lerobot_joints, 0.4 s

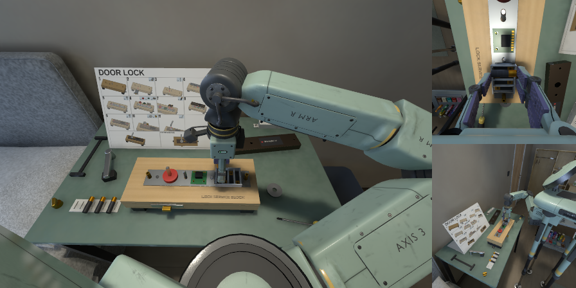R joints 50 105 -63 138 -60 96 -17, 481 115 141, 0 0 -100, 94 35 0, 49. Torso joints 607. Base. Head 22 48. Camera 229 29 534, 62 25 -74, 37 -93 0
{"j1.pos": 49.7, "j2.pos": 104.6, "j3.pos": -63.1, "j4.pos": 138.1, "j5.pos": -60.1, "j6.pos": 96.1, "j7.pos": -16.9, "grip.pos": 41, "t1.pos": 606.6, "forward.pos": 0.0, "left.pos": 0.0, "turn_left.pos": 0.0, "pan.pos": 22.0, "tilt.pos": 48.1}

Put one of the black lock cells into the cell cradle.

{"j1.pos": 49.8, "j2.pos": 104.3, "j3.pos": -63.6, "j4.pos": 138.5, "j5.pos": -60.6, "j6.pos": 95.8, "j7.pos": -16.8, "grip.pos": 33, "t1.pos": 606.6, "forward.pos": -0.2, "left.pos": -0.1, "turn_left.pos": 0.0, "pan.pos": 21.8, "tilt.pos": 48.0}
